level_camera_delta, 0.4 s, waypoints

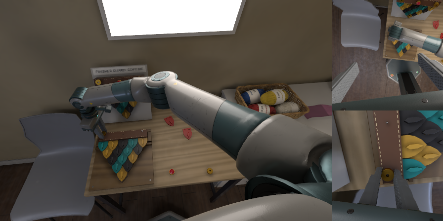R -323 698 427, 0 100 0, -15 0 -99, 26. L -360 79 376, 0 100 0, 93 0 37, 128. Base. Head -21 50. Camera 768, 0 77 64, 100 0 0

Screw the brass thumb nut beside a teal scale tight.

R500499500501614500474 L500500500500500500500 B500500500
